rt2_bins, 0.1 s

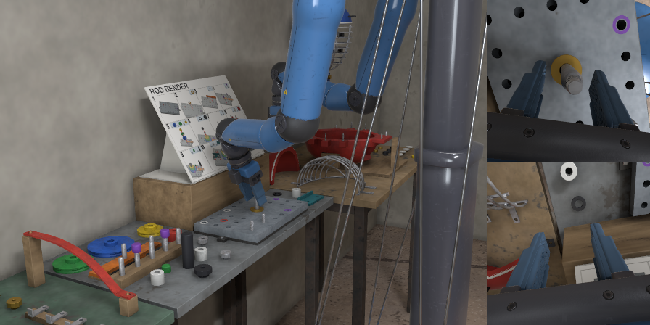R 502 -288 182, 0 0 -100, -10 99 0, 48. L 428 -20 69, -10 -36 -93, -96 29 -1, 51. Base. Camera -472 1233 546, 58 -78 -23, -80 -59 -2

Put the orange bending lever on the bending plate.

0 128 128 128 128 128 128 125 130 136 130 136 125 116 118 128 128 128
